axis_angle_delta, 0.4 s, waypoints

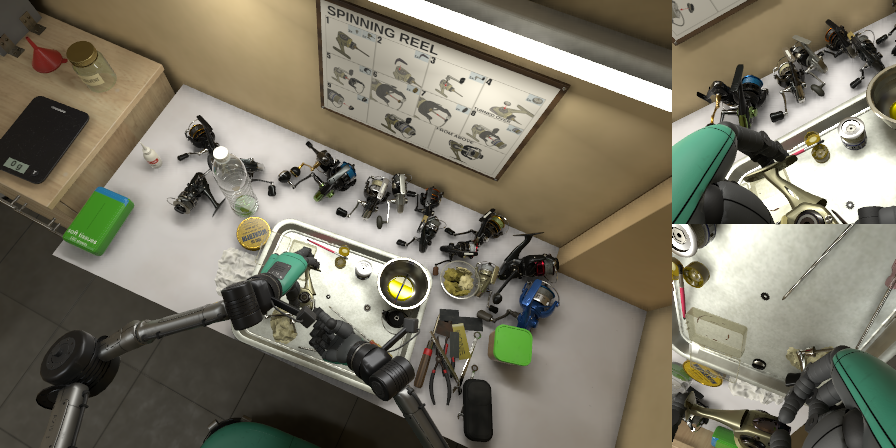R 532 21 143, 34 94 4, -5 6 -100, 1, tips 18 34 107, 19 55 109, 7 45 63, -10 43 56, -22 42 51. L 573 55 150, -1 -20 -98, -100 0 1, 82, tips 15 1 126, 23 -95 127, 6 -97 125, -10 -43 56, -22 -41 51. Base. Camera 399 -78 1039, 34 12 -93, 35 -94 0

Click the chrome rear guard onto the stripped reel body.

right position: 0.0 0.0 0.0; gripper: 0.7; thumb: 0.0 -0.3 0.0; index: 0.0 0.5 0.0; middle: 0.0 0.0 0.0; ring: 0.0 0.0 0.0; little: 0.0 0.0 0.0
left position: 0.0 0.0 0.1; rotation: -0.66 0.75 0.07 0.1; gripper: 6.8; thumb: 0.1 -3.8 -0.1; index: -0.1 2.1 0.1; middle: 0.0 2.1 -0.1; ring: 0.0 0.0 0.0; little: 0.1 0.1 0.1
